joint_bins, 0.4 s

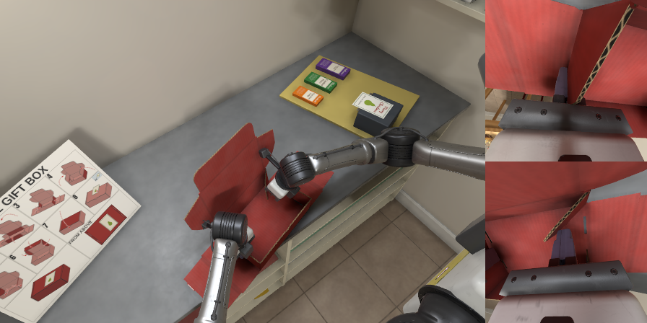R joints 58 0 -72 87 40 -90 62, 509 135 48, 31 18 -93, 26 -96 -10, 0. L joints 37 58 -47 115 67 -96 61, 427 327 23, -4 -1 -100, 26 -96 0, 3. Torso joints 461. Base. Camera 170 409 880, 49 -26 -83, -57 -82 -8

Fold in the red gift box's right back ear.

134 117 122 112 122 126 127 0 128 128 128 128 128 128 128 0 128 128 128 128
